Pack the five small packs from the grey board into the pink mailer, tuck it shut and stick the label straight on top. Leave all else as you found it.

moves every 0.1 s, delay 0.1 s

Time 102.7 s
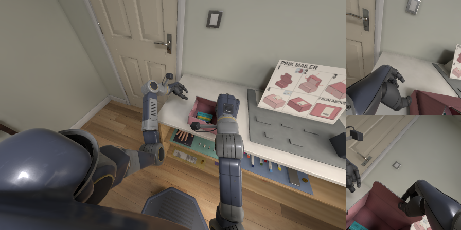C551 R552592343521564574515423562000t516542624i517554625m506545563r490543556l478542551e547634234 L523614389577562487482501402026t515482625i515425626m507456574r490459566l479461559e480620302 E522550

R495519487514500497500 L548513519502516508500
R496517491515500496500 L551516508503513506500
R496517492515500496500 L553518499503510505500
R496518493515500496500 L551518494502508504500
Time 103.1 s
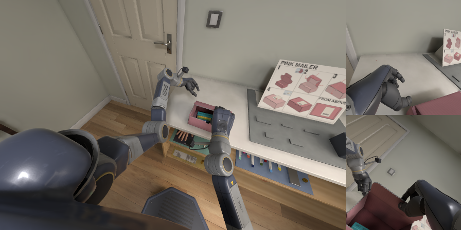C551 R550599338524546586511411544000t516542624i517554625m506545563r490543556l478542551e558634216 L542619398564571470457500410026t515482625i515425626m507456574r490459566l479461559e484604317 E522550

R496518493516500496500t501520492r500501500 L546517489502505502500
R495517494516499496500 L541515484501502501500
R495516494516499496500 L536513480501501501500
R495516493517499496500 L532511478
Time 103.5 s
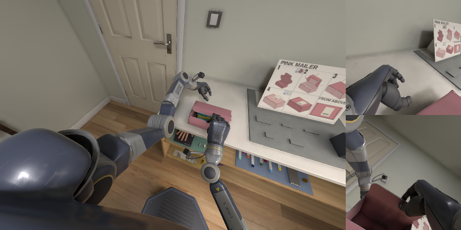C551 R549604336526526593507403525000t515542624i517554625m506545563r490543556l478542551e563633210 L560625395558574465449500414026t515482625i515425626m507456574r490459566l479461559e490599318 E522550

R495516493517499495500 L527509480
R495516494516500495500 L521507484
R496511496511500497500 L512504490
R497505498505499499500
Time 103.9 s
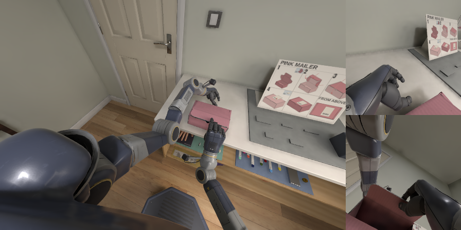C551 R547611333527497596499400497000t515542624i517554626m506545563r490543556l478542551e562634212 L574630386557574465448500414026t515482625i515425626m507456574r490459566l479461559e495601313 E522550

hold
hold
R502505504503500499500 L494499499500497500500
R504510508506500498500 L489499499500495500500
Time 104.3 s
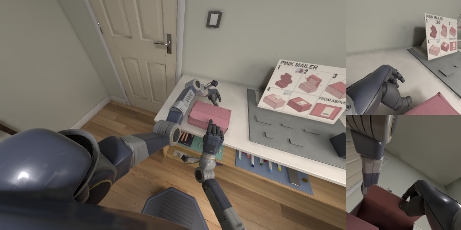C551 R547612333526493596499400493000t515542624i517554626m506545563r490543556l478542551e561634213 L575631386557574466449500414026t515482625i515425626m507456574r490459566l479461559e495602313 E522550

R505507511506500498500 L492500498
R506503514504500499500t502517493
R507502515502501500500 Lt500509501
R508502514 Lt501514501
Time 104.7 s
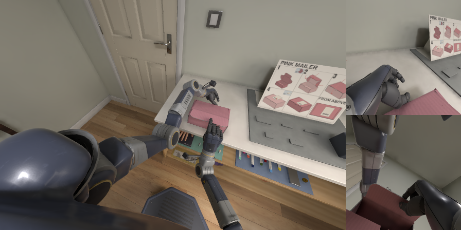C551 R548614336525485596497401485000t515544623i517556626m506545563r490543556l478542551e556635219 L572630386559574469453501412017t515472624i515425626m507456574r490459566l479461559e494605311 E522550

R508502513500500500500t502516493 Lt501519501
R508502514e496500514 Lt501523502
R510502518499501500500e499500517 Lt501526502
R513502522e500500520 Lt501527501
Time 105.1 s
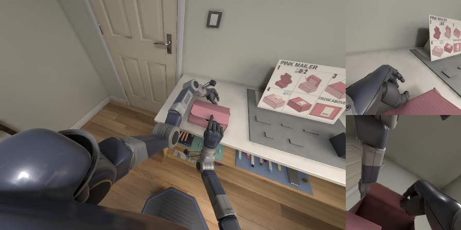C550 R549613340525481595497402482000t515549622i516560627m506545562r490543556l478542551e554635223 L572630387559574468452501412014t515469623i515425626m507456574r490459566l479461559e495604311 E522550

R511502521t503516492i504473489e502499521 Lt501524500
R510503519499500500500i504475490e503498520 Lt501519499
R510506518499501500500e503498519 Lt500519499
R510507517e503498517
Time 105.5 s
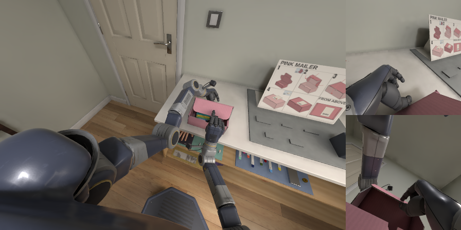C551 R553613347525479595496402480000t514544624i516560627m506545562r490543556l478542551e554634231 L572630386559574468453500412025t516480624i515425626m507456574r490459566l479461559e494604311 E522550

R508506514e503499511 Lt500518499
R506506509t503516494i504477493e502500505
R503505501494501502500t501506498i501491498e502501495 L499501496
R499503494493500502500t500499500i500499500e502502486 Lt499515499
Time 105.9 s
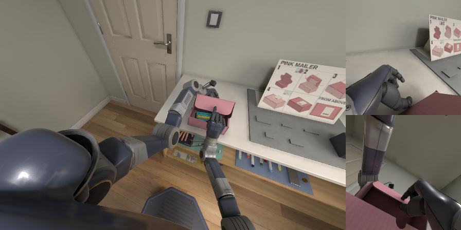C551 R555613353525477594495403478000t514542624i515565628m506545562r490543556l478542551e555634236 L572630386559574468453500412028t516484624i515425626m507456574r490459566l479461559e494604311 E522550

R496499488493500502500t500499499i500499499e502502479
R494494485492501502500t500497500i500499499 Lt499507499
R494488486491501502500t500496500i500500499 Lt500502500
R494483488489500503500t500487501i500505498m500499505r500498503l500499501 Lt500498500
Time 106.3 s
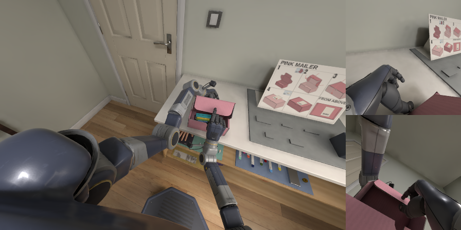C551 R554612348526486596497401487002t514540624i514568628m506545562r490543556l478542551e556635228 L572631386559574468452500412039t515494624i515425626m507456574r490459566l479461559e494605310 E522550

R495478490488500503500t501480500i501512497r500499503l501498505 Lt500496500
R496476492487500503500t501482500i501513497m500499508r500498506l500499504 Lt500494500
R498477491485498504500t501488500i501508498m500500506l500499503 Lt500491501
R498478490485497505500i500499500m500500506l500500502 Lt500491501
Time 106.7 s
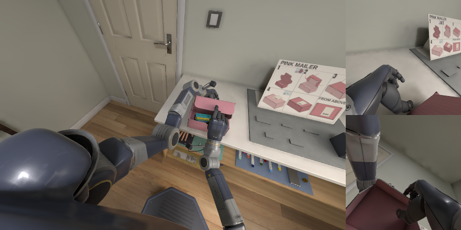C551 R552606345527503596501400502021t514524624i515577625m506544567r490542559l479540554e556635218 L572631385559574468452500412036t515492624i515425626m507456574r490459566l479461559e494605310 E522550

R497481488486496505500i500496501r500500502 Lt500494500
R496488487489495504500r500500502l501500502
R496493487491495503500r500500502
R497495487492495503500r500500502l500500502
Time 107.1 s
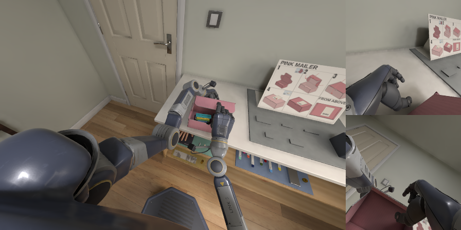C551 R551598340519527594507404526030t515516625i515578625m506543574r490541564l478540557e556634212 L572631386559574468452500412027t515482624i515425626m507456574r490459566l479461559e494605310 E522550

R497495487492494504500
R499493489493495504500
R499491493493497504500
R500490496492498504500l501499501
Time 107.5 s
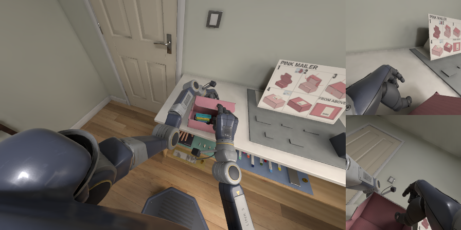C551 R550595334510539592510408538030t515516625i515578625m506543574r490541565l478540559e555633208 L572631386559574468452500412027t515482624i515425626m507456574r490459566l479461559e494605310 E522550

R499491497491497503500
R499492498491496503500
R499490499490496504500
R501483504485497505500
